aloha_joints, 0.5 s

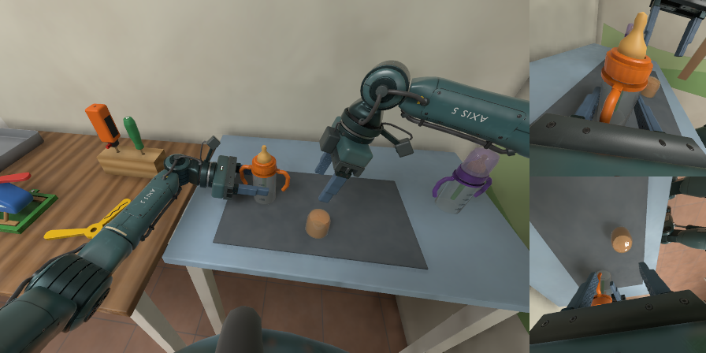R joints 86 48 -81 104 -84 82 154, 463 -154 136, 4 28 -96, -99 15 0, 72. L joints 47 9 -35 52 -72 73 -86, 555 -38 58, -7 -98 -20, -100 7 0, 57. Torso joints 393. Base. Camera 113 -7 474, 74 -6 -67, -8 -100 0
[0.813, 0.152, -0.615, 0.916, -1.255, 1.277, -1.495, 0.52, 1.503, 0.845, -1.415, 1.820, -1.459, 1.425, 2.690, 0.66, 0.393, 0.000, 0.000, 0.000]

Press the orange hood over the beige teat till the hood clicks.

[0.813, 0.151, -0.615, 0.915, -1.255, 1.277, -1.496, 0.46, 1.337, 0.979, -1.427, 1.879, -1.484, 1.248, 2.500, 0.66, 0.393, 0.000, 0.000, 0.000]
